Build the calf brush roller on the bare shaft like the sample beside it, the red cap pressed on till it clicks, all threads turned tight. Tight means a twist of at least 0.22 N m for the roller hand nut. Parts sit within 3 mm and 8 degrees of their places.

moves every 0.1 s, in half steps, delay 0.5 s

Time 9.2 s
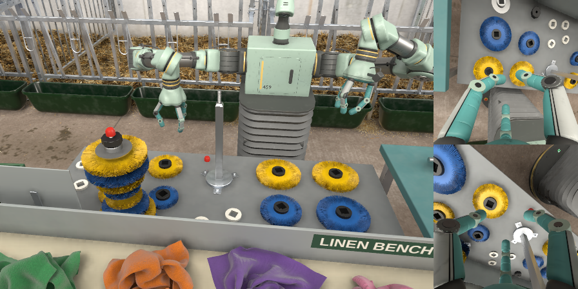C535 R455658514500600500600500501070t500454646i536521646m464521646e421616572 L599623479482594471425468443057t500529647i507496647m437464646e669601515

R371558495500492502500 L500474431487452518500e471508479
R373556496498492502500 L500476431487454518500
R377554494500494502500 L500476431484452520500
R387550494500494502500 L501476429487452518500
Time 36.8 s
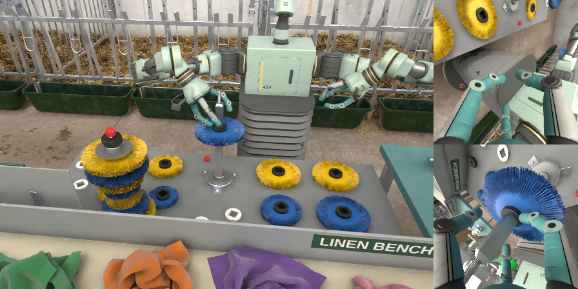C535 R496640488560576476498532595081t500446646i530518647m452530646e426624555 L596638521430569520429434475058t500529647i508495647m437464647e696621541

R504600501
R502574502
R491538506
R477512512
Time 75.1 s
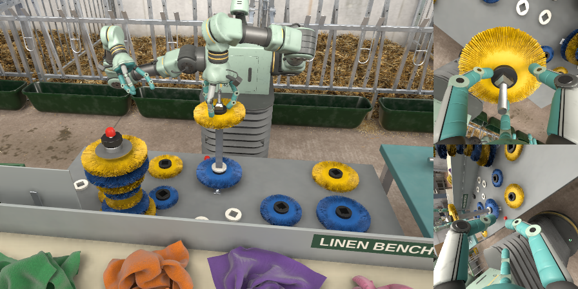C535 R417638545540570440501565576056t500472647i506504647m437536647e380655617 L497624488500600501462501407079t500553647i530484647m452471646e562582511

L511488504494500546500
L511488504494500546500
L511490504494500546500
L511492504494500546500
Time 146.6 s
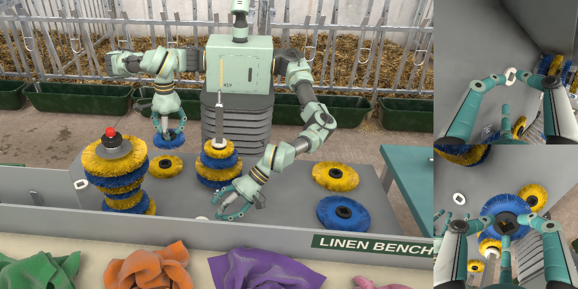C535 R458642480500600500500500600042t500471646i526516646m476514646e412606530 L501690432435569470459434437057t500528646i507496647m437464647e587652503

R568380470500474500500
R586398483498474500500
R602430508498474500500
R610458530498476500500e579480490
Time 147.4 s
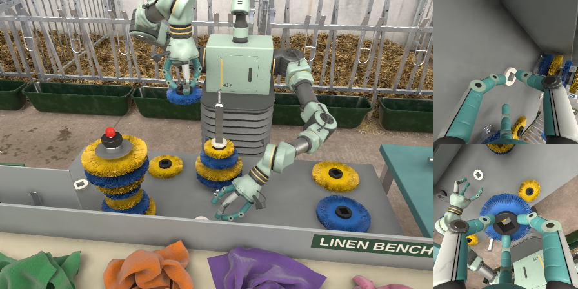C535 R474602478500600501474499597042t500471646i526516646m477514646e438573532 L501690432435569470459434437057t500528646i507496647m437464647e587652503

R544500526
R522500516
hold
hold
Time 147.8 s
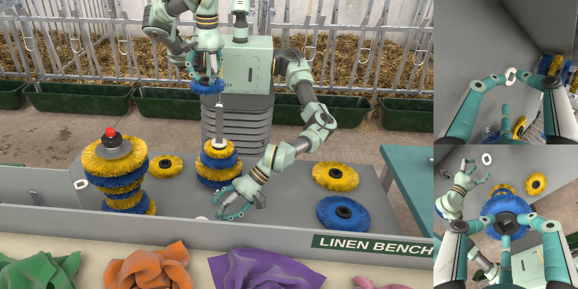C535 R491599484500600500462500593042t500471646i526516646m477514646e448570531 L501690432435569470459434437057t500528646i507496647m437464647e587652503

hold
hold
hold
hold
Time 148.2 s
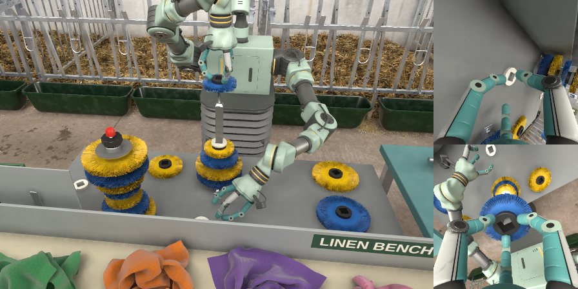C535 R499599488500600500459500591042t500471646i526516646m477514646e452570531 L501690432435569470459434437057t500528646i507496647m437464647e587652503

hold
R497498504
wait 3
R501514506498500500500
R503532507498502498500
R501560506
R499578504
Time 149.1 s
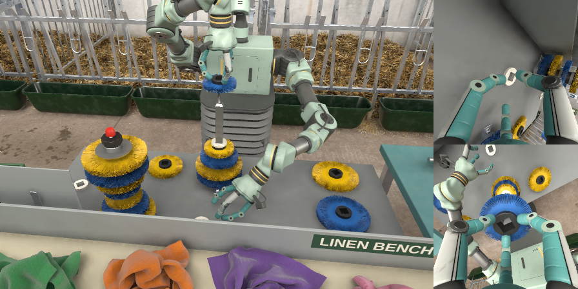C535 R498600488500600500459499591042t500471646i526516646m477514646e451570530 L501690432435569470459434437057t500528646i507496647m437464647e587652503

R499580504
R499572504
R501562504 L499496504
R502558502
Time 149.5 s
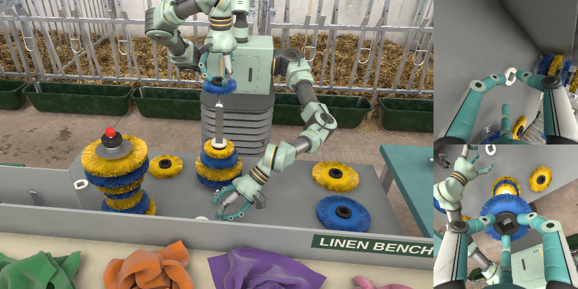C535 R499602488500600500459500591042t500471646i526516646m477514646e450571530 L501690432435569470459434437057t500528646i507496647m437464647e587652503

R506552503e494550475
R512544502
R512530502
hold
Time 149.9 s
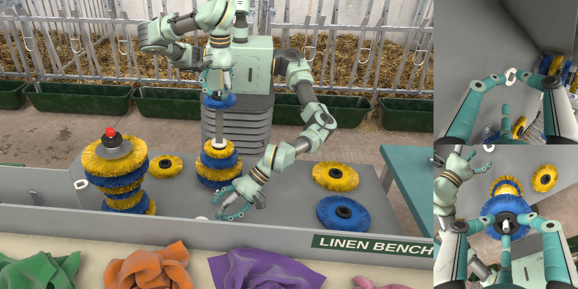C535 R499615488501600500460500591042t500471646i526516646m477514646e444581525 L501690432435569470459434437057t500528646i507496647m437464647e587652503

hold
hold
hold
Rt500487501i499500500m494503500
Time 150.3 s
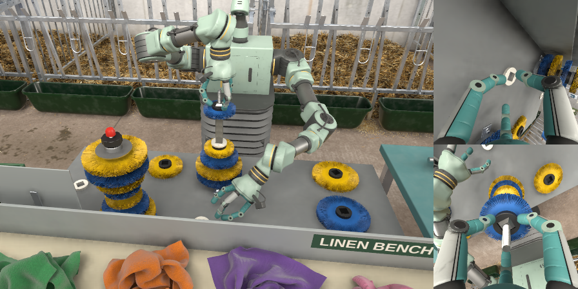C535 R499623488501600500460500592042t500471646i527516646m477515646e442588521 L501690433435570470459434437057t500528646i507496647m437464647e587652503

Rt500475502m484509502
Rt500471502m483510503
Rt500475499m482510502
Rt500492498m487508499
Rt500503499i495497499m491505498
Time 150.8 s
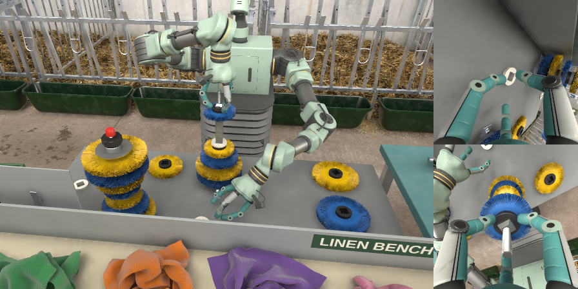C535 R499624488500600500460500592043t500471646i527516646m477515646e442590521 L501690433435570470459434437057t500528646i507496647m437464647e587652503

Rt500507500m495503498
Rm498501499
hold
Rt500501500
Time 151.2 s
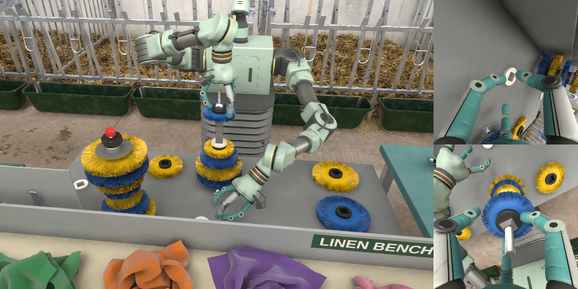C535 R500625488500600500460500592080t500441647i532519647m459525648e442590520 L501690432435569470459434437057t500528646i507496647m437464647e587652503

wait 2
R502496502499500494500
R502494502498500487500
R499492504496500477500
R497490504496498467500
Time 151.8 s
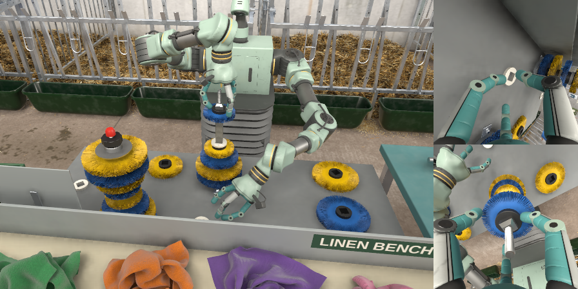C535 R500625488501600500460500592081t500447646i532519647m453529646e442590520 L501690433435569470459434437057t500528646i507496647m437464647e587652503

R493488503495498459500
R491488503496500455500
R491488503496500453500
R491488503494500452500m501500500
R489488504494500452500
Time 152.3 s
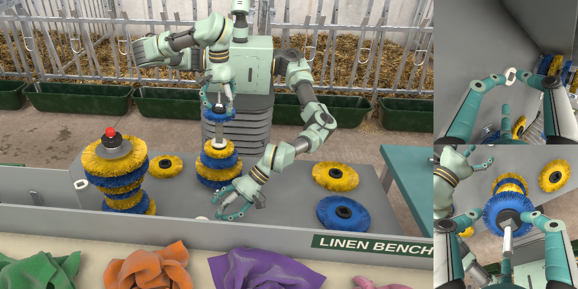C535 R500624488508600499460504592081t500447646i533519647m453529646e440592520 L501690432435569470459434437057t500528646i507496647m437464647e587652503

R489490504494500452500
R489500504496500453500
R489516504496500455500
R491552503497500463500e465624512 Le494498499
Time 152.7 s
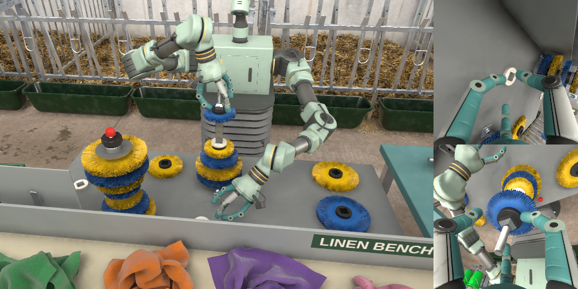C535 R499623488531595497462515591081t500447646i532519647m453529646e431602520 L501690432435569470459434437057t500528646i507496647m437464647e587652503

R496588501496500475500
R500610502
R504614503
R504594503
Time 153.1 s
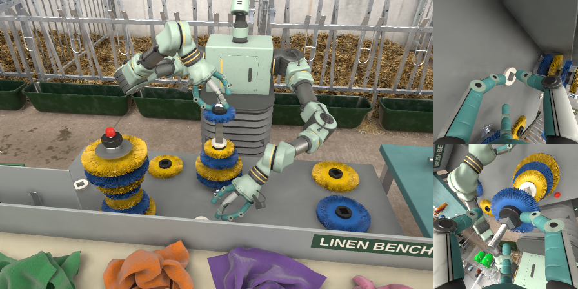C535 R498622489553585494467527591080t500447646i532519647m454529646e422614521 L501690433435569470459434437057t500528646i507496647m437464647e587652503

R504568503
R491536503
R477510504
R456488506
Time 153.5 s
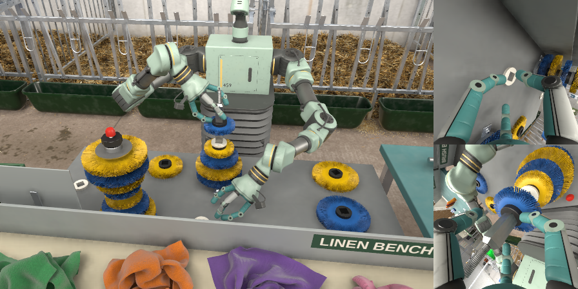C535 R497634488564577493471532590080t500447646i531518647m454529646e417633524 L501690433435570470459434437057t500528646i507496647m437464647e587652503

R439472509m499500500
R439466509t500498500m499499500
R450468507m498499500
R469478505t500498500
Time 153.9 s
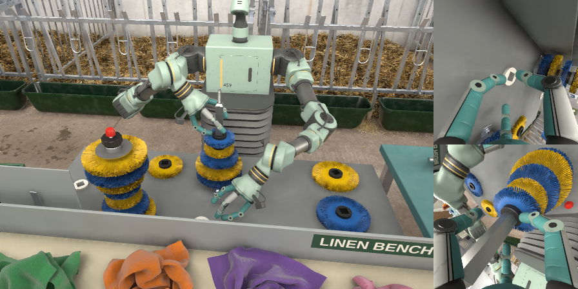C535 R496645489564576493471533590079t500447646i530517647m454529646e415642526 L501690432435569470459434437057t500528646i507496647m437464647e587652503

Rt500498500
hold
hold
hold
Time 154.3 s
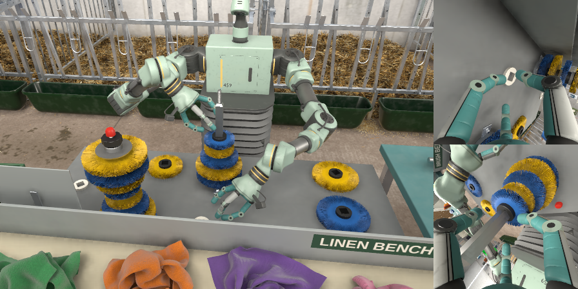C535 R488642490564576493471533590078t500446647i527516646m453528646e409640530 L501690433435569470459434437057t500528646i507496647m437464647e587652503

hold
hold
R504496503
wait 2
R504498503
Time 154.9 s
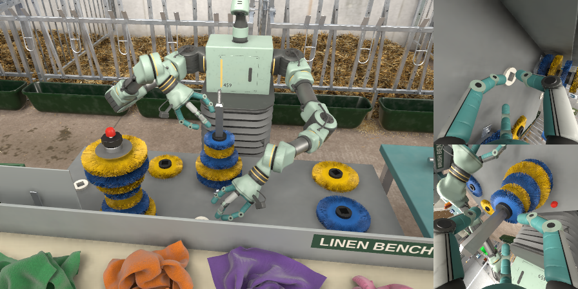C535 R485640490564576493471533590079t500444647i527516646m452528646e407638532 L501690433435569470459434437057t500528646i507496647m437464647e587652503

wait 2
L489502496502500500500
L473508489504500503500
L453518479506500503500
L442524473506500503500
L439528475506500503500
L447530478
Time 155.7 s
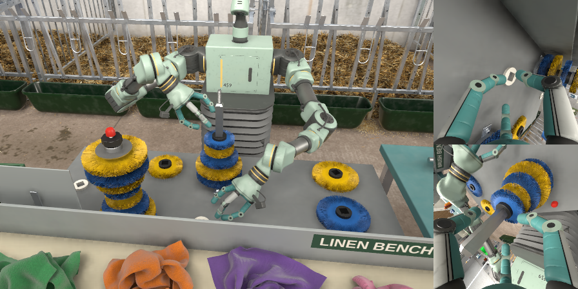C535 R485640490564576493471533590079t500444647i527516646m452528646e407638532 L501690432435569470459434437057t500528646i507496647m437464647e587652503

L460530485
L473526491
L486516498
L494508501
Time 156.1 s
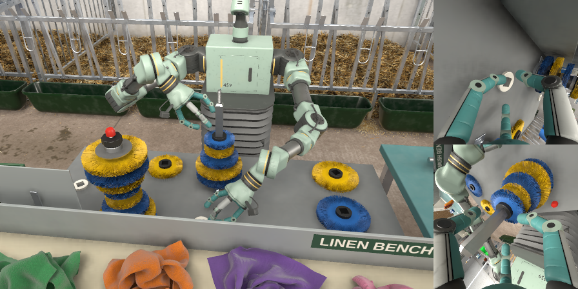C535 R485640490564576493471533590079t500444647i527516646m452528646e407638532 L494693429434569472460435435057t500528646i507496647m437464647e579652502

hold
Li501498501
Li502496501
Li502495501
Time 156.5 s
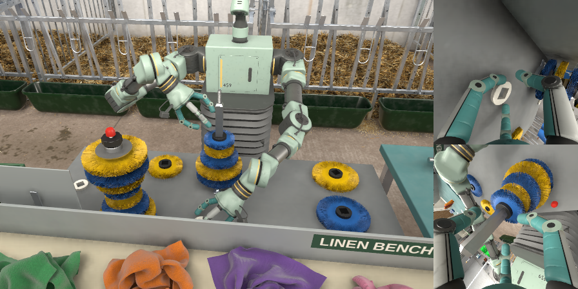C535 R485640490564576493471533590079t500444647i527516646m452528646e407638532 L487698426433569473460436434057t500528646i507496647m437464647e565652502

Li502495502m504503501
hold
Lm504502501
Li503496502m505502501
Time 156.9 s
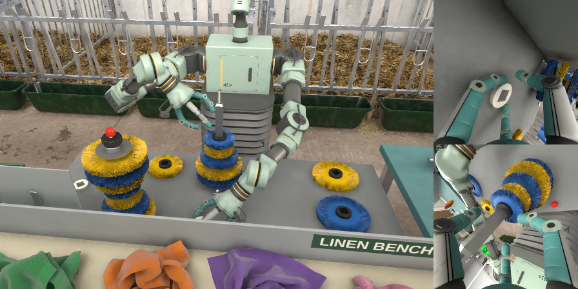C535 R485640490564576493471533590079t500444647i527516646m452528646e407638532 L487699426433569473460436434056t500528646i506498646m437464647e563652502

L503500505m505502501
Lm504502501
Lm504502501
Lm505502501
hold
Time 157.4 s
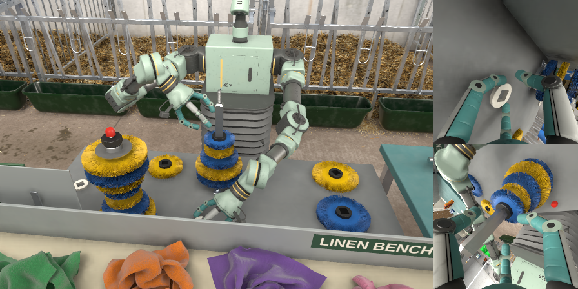C535 R485640490564576493471533590079t500444647i527516646m452528646e407638532 L487698426433569473460436434053t500528646i506497646m441466648e563652502

hold
R489488502t500509500i512506500m508496500 L503500505496500497500
R475482506500500502500t500505500i507504500m505497500 L503500507491500496500
R451492512500494510500t500514499i493496497m517490498
R434516519498488520500t500505500i505503500m504497500e466480529 L503498505i501500500m503500500
R428550526497482530500t500505500i501501500m505497500 L503488505
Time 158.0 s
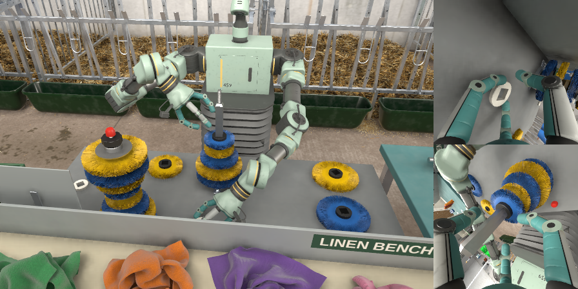C535 R485640490564576493471533590079t500444647i527516646m452528646e407638532 L487698426433569473460436434050t500528646i506497646m446469649e563652502

R430576530495478538500t500499501i510506502m497502501 L504468503i499500499
R433594533495476542500 L505438507i498500499
R437600533496474544500t500499500 L506406513500498500500i497500499
R437602533496474544500i502501500 L510384526i497499500e541456485
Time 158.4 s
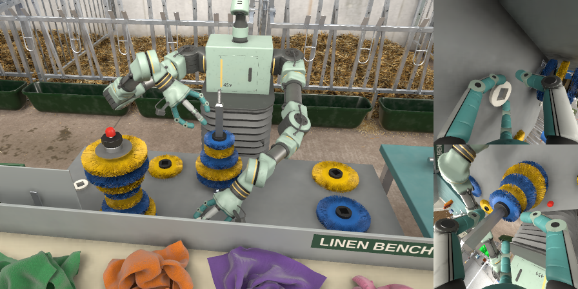C535 R480639491563578493469532590066t500454646i530517645m462522646e405637533 L487698426434569471460434437050t500528646i507496647m445470649e565652502

R437604533496474544500 L512370537500496500500i497498500
R437604533494474544500 L514366545500494500500
R437602533494474544500 L517364550500494500500
R439598534494474544500 L517362552500494500500i497500499
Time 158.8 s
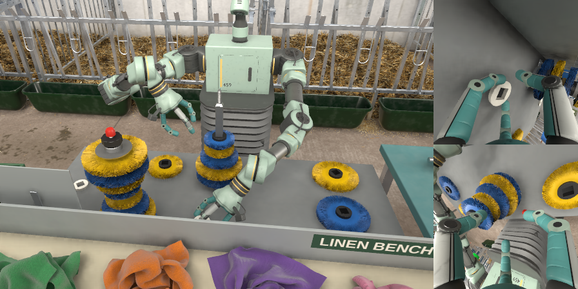C535 R468651495547588498454527585073t500455647i538522647m462522647e399634538 L487694426434569470459434437050t500528646i508496646m447469649e566651502

R444592531497476540500 L517364554500494500500
R453576526496480534500 L517364554500494500500
R466558520497486526500 L517364554500494500500
R479534513 L517364552500494500500
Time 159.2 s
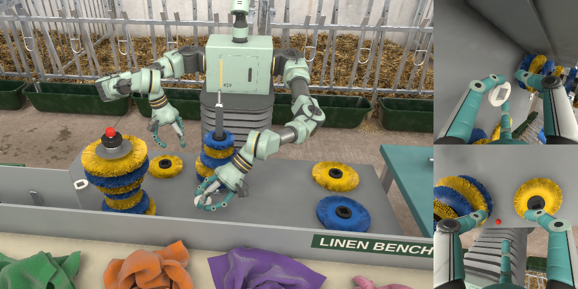C535 R458668500526597501437516576074t500455647i539523647m461523647e395634544 L488674431435569468461434436050t500528646i507495647m446468649e575643500

R493516507499496508500 L515362553500494500500
L517364552
R502498502 L515364553502494500500
L517364554
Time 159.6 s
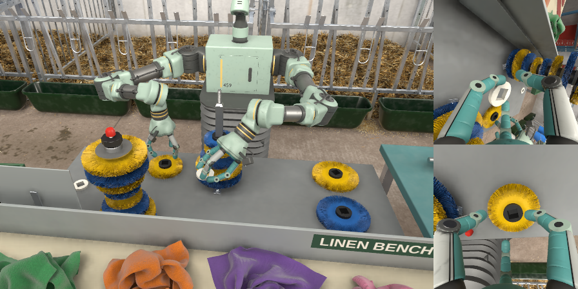C535 R448682504505600501426503567074t500455647i539523647m461523647e392635547 L491653439436569466463434435050t500528646i506496647m446468649e583632499

L516366556500494500500
L519374564500494500500
L521388577500494500500
L526412592500494500500
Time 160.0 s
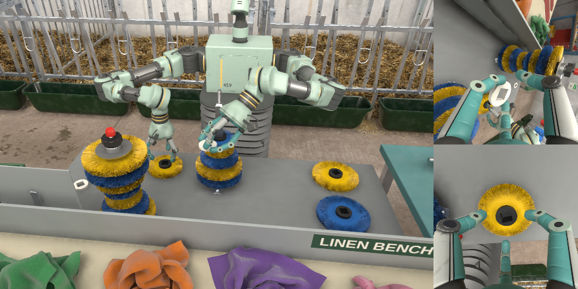C535 R446686505500600500424500565074t500455647i539523647m461523647e391635548 L493632446438569464465434434050t500528646i506496647m446468649e587619499

L530438605500494500500
L531466613500494500500
L531486611500494500500e538490513
L525498596e531496510
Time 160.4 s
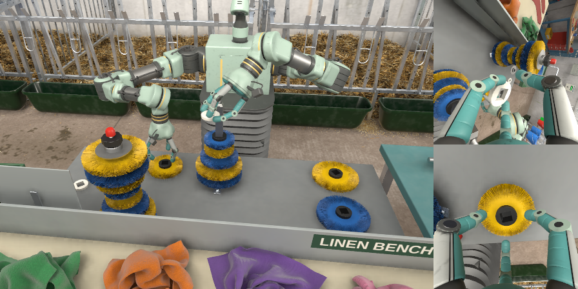C535 R446686505500600500424500565074t500455647i539523647m461523647e391635548 L495612455439569462467434432050t500528646i506496647m446468649e589605502

L520502573
L512502545502498500500
hold
hold
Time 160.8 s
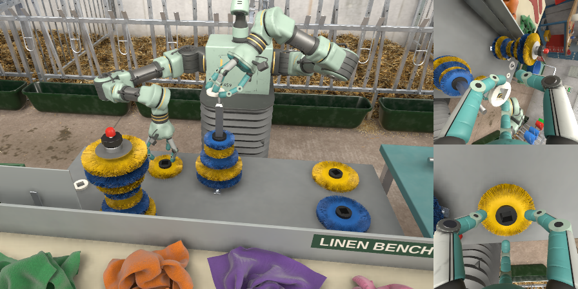C535 R446685505500600500424500565074t500455647i539523647m461523647e391635548 L499603471440569460470434431050t500528646i506496647m446468649e594596506

hold
hold
hold
hold
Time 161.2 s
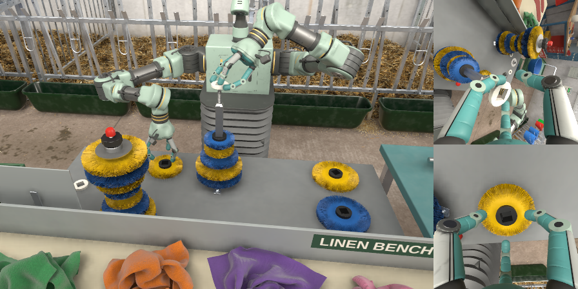C535 R446685505500600500424500565074t500455647i539523647m461523647e391635548 L502603482441569459471434431050t500528646i506496647m446468649e599595507

L504498501
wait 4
L500510500502500500500
L499524496506500501500
L497550495
L499568496
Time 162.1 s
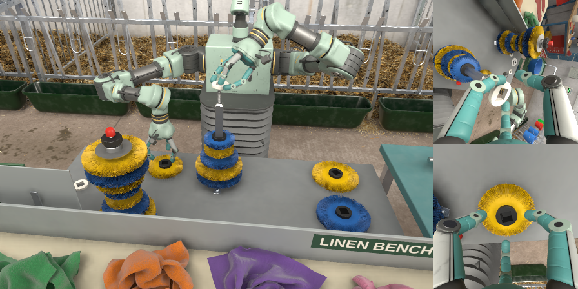C535 R446685505500600500424500565074t500455647i539523647m461523647e391635548 L502603482441569459471434430050t500528646i506496647m446468649e599595507

L500574500
L504566503
L504552503
L504544503
L502546502
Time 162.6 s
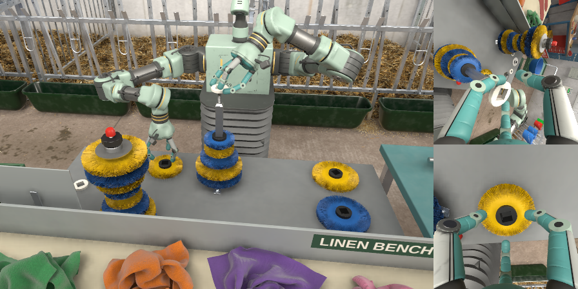C535 R446685505500600500424500565074t500455647i539523647m461523647e391635548 L502608481441570461471436429050t500528646i506496647m446468649e599598507

L502556502
L502580502
L502600502
L502608502
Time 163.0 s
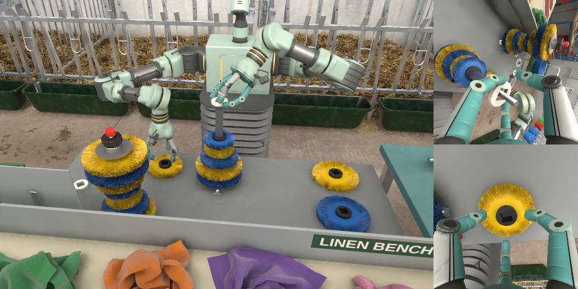C535 R446685505500600500424500565074t500455647i539523647m461523647e391635548 L502618481441570461471436429050t500528646i506496647m446468649e601605505

L502604502
L501582504
L501560504
L501534504
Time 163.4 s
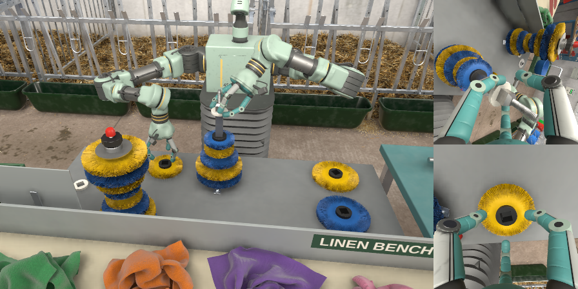C535 R446685505500600500424500565074t500455647i539523647m461523647e391635548 L502628481441570461471436429050t500528646i506496647m446468649e602611504

hold
hold
hold
hold
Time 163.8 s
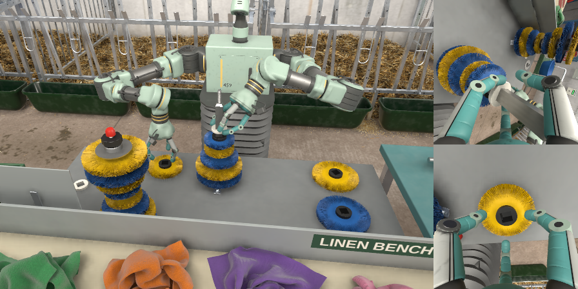C535 R446685505500600500424500565074t500455647i539523647m461523647e391635548 L502644481441570461471436429050t500528646i506496647m446468649e604622503

Li501500500m497498500
Lm496498499
Li502501500m496497499
Li501500500m497498500
hold
Li499500500m497499499
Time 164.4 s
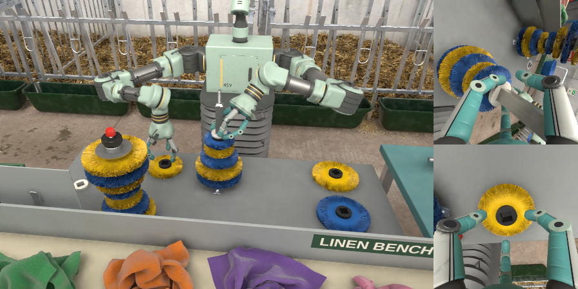C535 R446685505500600500424500565074t500455647i539523647m461523647e391635548 L502648481441570461471436429050t500528646i506496647m446468649e604625503

Li499500500m496499499
Lm497499499
Lm497499499
hold
